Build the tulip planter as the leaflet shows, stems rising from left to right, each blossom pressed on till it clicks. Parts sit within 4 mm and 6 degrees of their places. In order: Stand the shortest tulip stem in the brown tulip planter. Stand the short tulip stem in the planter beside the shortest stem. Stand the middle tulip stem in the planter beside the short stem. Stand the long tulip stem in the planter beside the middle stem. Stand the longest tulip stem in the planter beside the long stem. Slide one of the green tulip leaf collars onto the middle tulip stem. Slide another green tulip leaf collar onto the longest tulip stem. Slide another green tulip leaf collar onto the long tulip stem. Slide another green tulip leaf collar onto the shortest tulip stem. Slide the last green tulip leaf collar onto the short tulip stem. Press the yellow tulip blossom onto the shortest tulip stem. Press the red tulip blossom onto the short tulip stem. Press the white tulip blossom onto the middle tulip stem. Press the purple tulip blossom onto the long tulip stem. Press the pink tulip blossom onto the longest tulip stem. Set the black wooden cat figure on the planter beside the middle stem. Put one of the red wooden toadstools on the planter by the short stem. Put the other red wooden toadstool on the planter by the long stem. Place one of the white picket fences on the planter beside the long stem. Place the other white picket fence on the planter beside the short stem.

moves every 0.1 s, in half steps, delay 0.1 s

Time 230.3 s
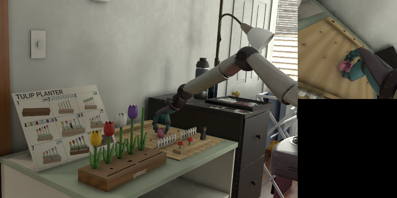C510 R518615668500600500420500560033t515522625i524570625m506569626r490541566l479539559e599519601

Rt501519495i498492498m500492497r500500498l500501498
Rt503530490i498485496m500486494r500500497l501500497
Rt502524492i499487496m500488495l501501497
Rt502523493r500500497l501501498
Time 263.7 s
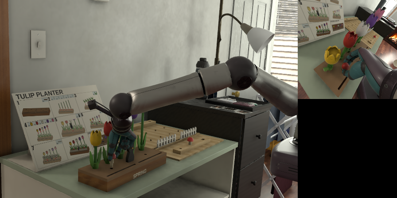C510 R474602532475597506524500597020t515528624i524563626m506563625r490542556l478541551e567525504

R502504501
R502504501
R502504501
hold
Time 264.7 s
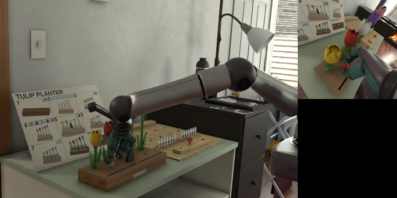C510 R474604532475597506524500597020t515528624i524563626m506563625r490542556l478541551e567526504

R503508499
R503510499
R502510501
R502512501
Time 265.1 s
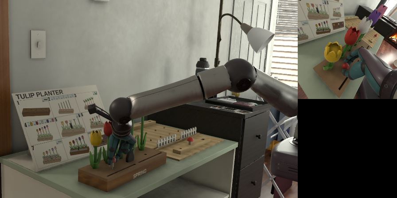C510 R474606532475597506524500597020t515528624i524564626m505563625r490543556l478541551e566527503

hold
hold
hold
R504500499
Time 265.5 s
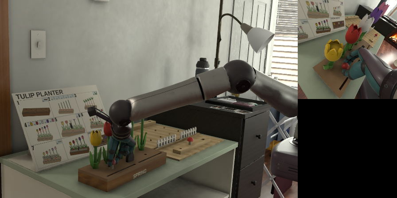C510 R474607532475597506524500597020t515528624i524563626m505563625r490543556l478541551e566528503

hold
Rt501510498i499494498m500497499
Rt500501500i500499500m500499500
Rt500498500i500502500m500502500
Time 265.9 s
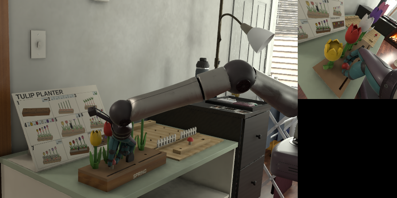C510 R474607532475597506524500597021t515527625i524564626m505563625r490543556l478541551e566528503

Rt500496500i500504500m500504500
Rt500494499i500509499m500508500r500499502l500499502
Rr500499504l500499503
Rt500499500i500504500r500497504
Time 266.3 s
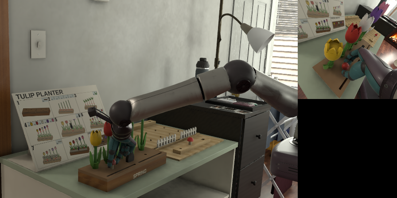C510 R474608532475597506524500597033t515522624i524570626m505569625r490542557l478541552e566528503

Ri500499500m501501500r500499505l501499505
R508490501l501500503
R523474502i500499500r500500502l500500503
R548454502501500498500t500499500i500501500m500501500r500500502l500500502
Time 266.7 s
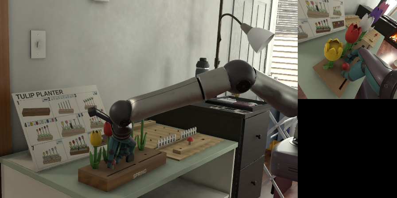C510 R475607532475597506524500597034t515522624i524571626m506572625r490541562l478540557e567526503

R581440505r500500502
R605438520499502497500r500500502
R613448546498502495500r500500502l501500501
R609462576498504495500
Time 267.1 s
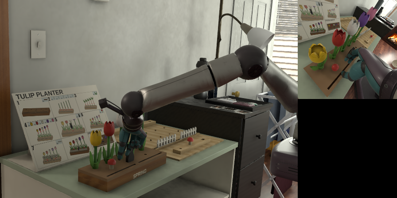C510 R487598534476597506525500597036t515521624i524572626m506572625r490540565l478540558e578510501

R596476601500504494500
R582484616l500499501
R573492623499502496500
R567496629498502495500
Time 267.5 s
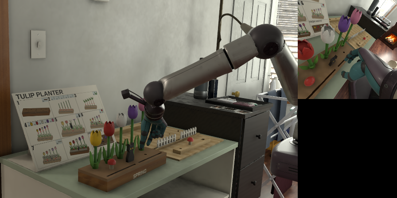C510 R503594551479598506526500596036t515521624i524572626m506572625r490540566l479539560e585499506

R567500629498502495500
R569504630499502496500
R571506629
R572506627501502498500
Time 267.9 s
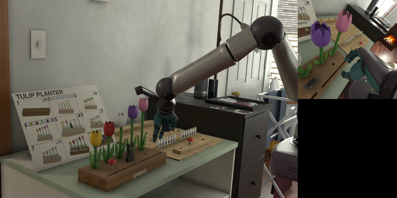C510 R514595572482598505527500596036t515521624i524572626m506572625r490540566l479539560e587494514

R575508626e504482556
R577510624501502498500
R580512621
R580514621
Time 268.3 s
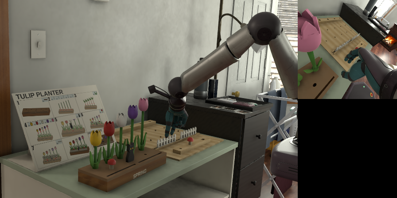C510 R526596594483598505528500596036t515521624i524572626m506572625r490540566l479539560e587492524

R581514619500500500500
R580516621
R581516619
R577520612
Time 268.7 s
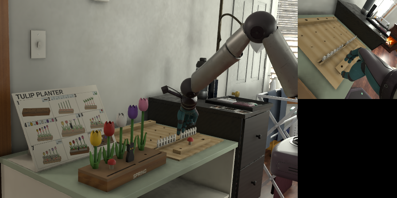C510 R539599614483598505528500596036t515521624i524572626m506572625r490540566l479539560e586491534

R567522598
R551526573
R532524543
R515522518
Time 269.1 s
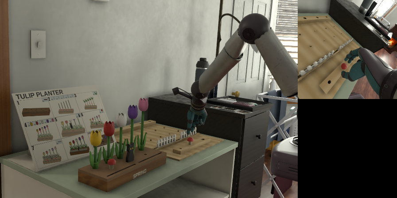C510 R550603630483598505528500596036t515521624i524572626m506572625r490540566l479539560e584493544

R505516504
R502510501
hold
hold
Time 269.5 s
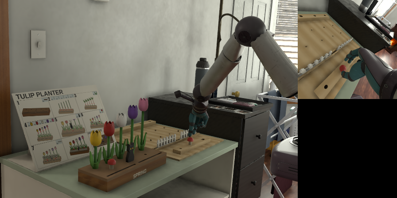C510 R551606631483598505528500596036t515521624i524572626m506572625r490540566l479539560e583495544

hold
R503512499
R503526499
R503538499
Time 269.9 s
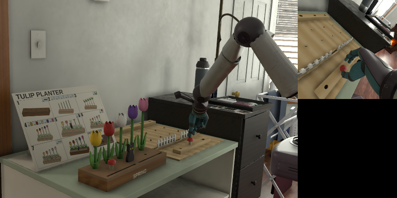C510 R551609631483598505528500596036t515521624i524572626m506572625r490540566l479539560e581496544

R504536499
R504524499
R504512499
hold
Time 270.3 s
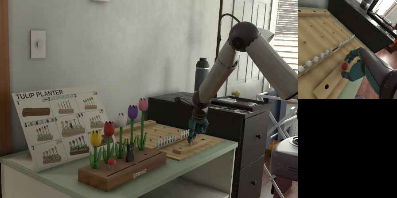C510 R551613631483598505528500596036t515521624i524572626m506572625r490540566l479539560e578499544

hold
hold
R502498501t500505500i500494500m500496500
hold
Rt500505500i500494500m500496500
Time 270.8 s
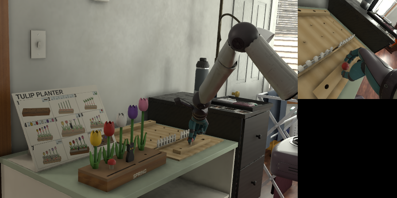C510 R551613631483598505528500596028t515525624i524567626m506569625r490540566l479539560e578499544

Rt500505500i500494500m500496500
Rt500504500i500494500m500496500
Rt500499500i500499500m500496501
Rm500495500
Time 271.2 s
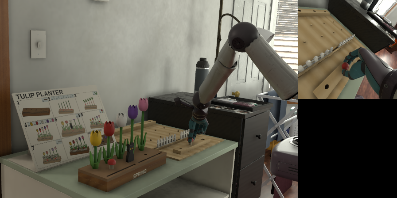C510 R551613631483598505528500596024t515526625i524565626m506565626r490540566l479539560e578499544

Rm500495500
Rt500505499i499496499m500499499
Rt501512498i499494499m500498499r500500498l500501498
Rt501513497i499493498m500497498r500500497l501500497
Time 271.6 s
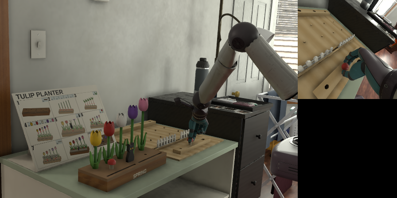C510 R551613631483598505528500596022t515527625i524564626m506563625r490540565l478539559e578499544

Rt501513497i499493498m500495498l501501497
R502494501t501513497i499492498m500494498r500500497l501501497
R502486501r500500497
R502476501l500500498
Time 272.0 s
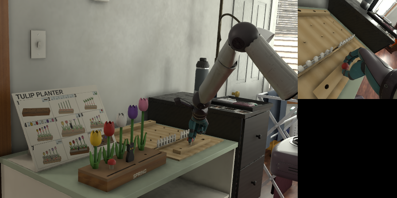C510 R551612631483598505528500596021t515527625i524563626m506563625r490540561l479540556e579499544

R503468499r500500497l500500498
R504472499
Rr500501497l500501498
R502492501
